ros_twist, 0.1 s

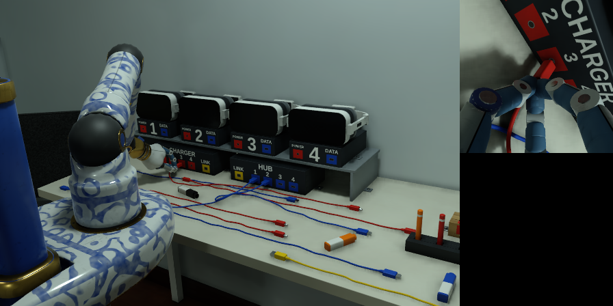R 615 340 31, 81 -1 -59, 29 -87 41, 0, tips 0 -6 148, 3 3 146, -8 3 149. Base. Camera -520 -770 612, 76 57 -33, 58 -81 -6

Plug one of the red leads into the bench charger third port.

twist: {linear: {x: 0.013, y: 0.001, z: 0.014}, angular: {x: 0.00, y: 0.00, z: 0.00}}
gripper: {position: 0.000}
thumb: {thumb_x: 0.000, thumb_y: 0.000, thumb_z: 0.000}
index: {index_x: 0.000, index_y: 0.000, index_z: 0.000}
middle: {middle_x: 0.000, middle_y: 0.000, middle_z: 0.000}
cmd_vel: {linear: {x: 0.000, y: 0.000}, angular: {z: 0.00}}
